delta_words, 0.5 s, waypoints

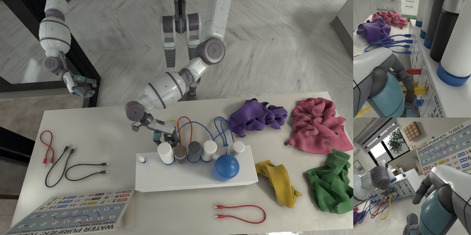R -463 789 548, 90 43 -3, 5 -17 -98, 11, tips 24 36 133, 26 81 135, 8 54 93. L -83 885 256, 12 79 -60, -98 -1 -20, 0, tips 23 -45 134, 27 -70 137, 9 -55 79. Base. Camera 970, -5 90 43, 100 5 0

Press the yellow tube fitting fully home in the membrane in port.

R left 1 near 1t500500500i500501500m500500500 L down 1 near 10 ccw 8t504477486i505523485m500500500 B500500500
